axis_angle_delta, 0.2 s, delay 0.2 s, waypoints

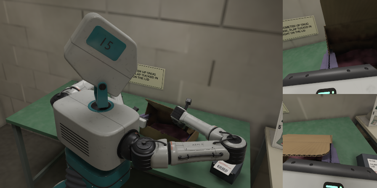R 557 -178 164, 76 6 -65, 0 -100 -9, 2. L 546 102 107, 96 8 -26, 9 -100 0, 2. Camera -457 -604 901, 70 54 -47, 63 -77 5

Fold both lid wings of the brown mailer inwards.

right position: 0.0 0.1 -0.2; rotation: 0.11 0.89 0.45 0.8; gripper: 2.2
left position: 0.0 0.0 0.0; rotation: -0.01 1.00 -0.03 0.7; gripper: 0.0
